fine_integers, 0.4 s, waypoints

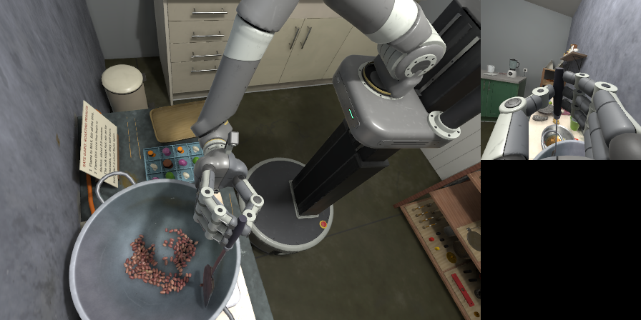R 532 384 480, -5 96 26, 99 1 15, 9, tips 0 -22 175, 30 11 178, 0 11 178, -30 11 178. Base. Camera 615 505 950, -21 -47 -86, -98 11 18
53156,38436,48049,-9078,-11273,-14097,936,0,-2188,17526,3034,1096,17761,0,1078,17761,-3034,1066,17757,0,0,0

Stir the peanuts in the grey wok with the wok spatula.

54172,38122,45932,-8945,-11830,-14274,0,0,577,16265,3034,-546,17015,0,-813,16860,-3034,-325,17133,-1,0,0
